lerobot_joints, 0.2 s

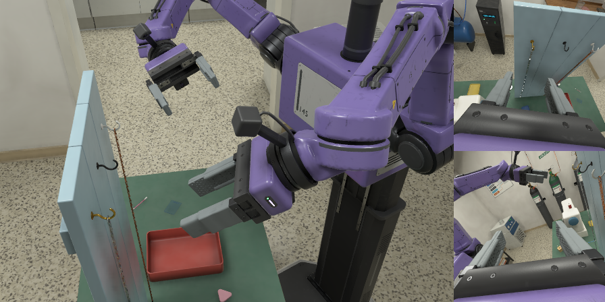R joints 146 54 46 117 44 -42 113, 451 -29 604, 10 99 -7, 93 -12 -34, 94. L joints 170 -6 -25 92 85 -72 119, 590 274 646, 68 -47 -57, -57 -82 0, 60. Torso joints 842. Base. Camera 752 628 1056, -39 -67 -64, -86 51 -1
{"right_j1.pos": 146.2, "right_j2.pos": 54.0, "right_j3.pos": 45.7, "right_j4.pos": 117.0, "right_j5.pos": 43.9, "right_j6.pos": -41.6, "right_j7.pos": 112.8, "right_grip.pos": 100, "left_j1.pos": 169.9, "left_j2.pos": -5.6, "left_j3.pos": -25.3, "left_j4.pos": 92.2, "left_j5.pos": 84.5, "left_j6.pos": -71.7, "left_j7.pos": 119.4, "left_grip.pos": 64, "t1.pos": 841.7, "forward.pos": 0.0, "left.pos": 0.0, "turn_left.pos": 0.0}

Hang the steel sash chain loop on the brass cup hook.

{"right_j1.pos": 146.1, "right_j2.pos": 53.9, "right_j3.pos": 45.7, "right_j4.pos": 117.0, "right_j5.pos": 43.9, "right_j6.pos": -41.5, "right_j7.pos": 112.7, "right_grip.pos": 100, "left_j1.pos": 169.5, "left_j2.pos": -7.3, "left_j3.pos": -28.3, "left_j4.pos": 92.3, "left_j5.pos": 87.2, "left_j6.pos": -76.0, "left_j7.pos": 120.1, "left_grip.pos": 64, "t1.pos": 841.9, "forward.pos": 0.1, "left.pos": 0.0, "turn_left.pos": 0.0}
